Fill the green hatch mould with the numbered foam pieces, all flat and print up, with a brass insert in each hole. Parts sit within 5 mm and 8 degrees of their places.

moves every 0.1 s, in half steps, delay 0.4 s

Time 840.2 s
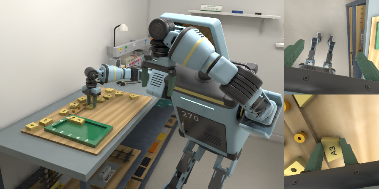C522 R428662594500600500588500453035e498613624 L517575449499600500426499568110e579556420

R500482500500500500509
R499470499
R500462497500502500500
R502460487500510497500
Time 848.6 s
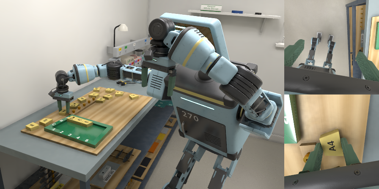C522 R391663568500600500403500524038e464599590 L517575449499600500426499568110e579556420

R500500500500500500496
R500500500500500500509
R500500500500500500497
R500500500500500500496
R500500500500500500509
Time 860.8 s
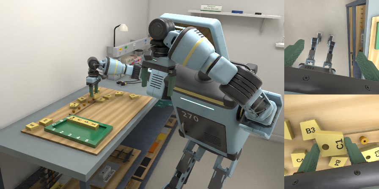C522 R427650608500600501470501405053e499611626 L517575449499600500426499568110e579556420

R460498380499506501500
R459500376500506500500
R459500376500506500500
R461500377499504501500
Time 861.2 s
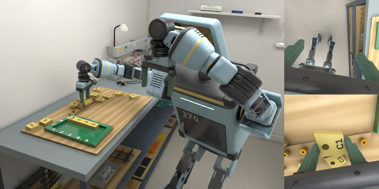C522 R418650581501600500467501406053e485607616 L517575449499600500426499568110e579556420

R463500380499504501500
R465504385500506500500e451482403 Le500498500
R467510402
R475516422499502501500
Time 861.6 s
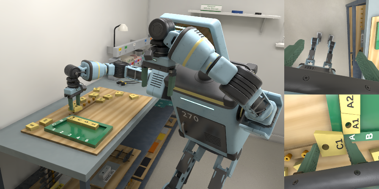C522 R409650554501600500462501407053e470600600 L517575449499600500426499568110e579556420

R484512452499502501500
R492510477
hold
hold
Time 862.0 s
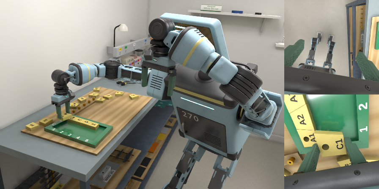C522 R402651530501600500459501409053e459595579 L517575449499600500426499568110e579556420

R500500500
hold
hold
R500508500
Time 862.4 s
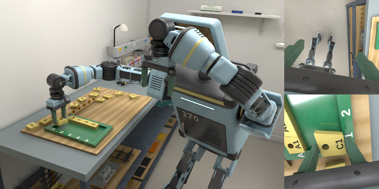C522 R399653523501600500458500409053e457595573 L517575449499600500426499568110e579556420

R500516500500502500500
R500522500
R500522500
R497522500
R494520497
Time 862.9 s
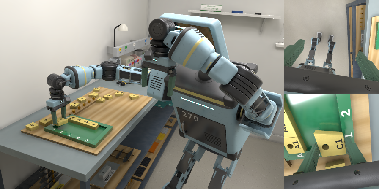C522 R399654523500600500458500409053e457595573 L517575449499600500426499568110e579556420

R496512496
R499506499501500501507
hold
hold
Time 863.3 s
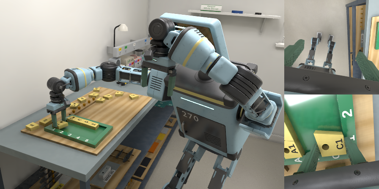C522 R399659523500600500458500409053e457596572 L517575449499600500426499568110e579556420

hold
hold
hold
R500490500
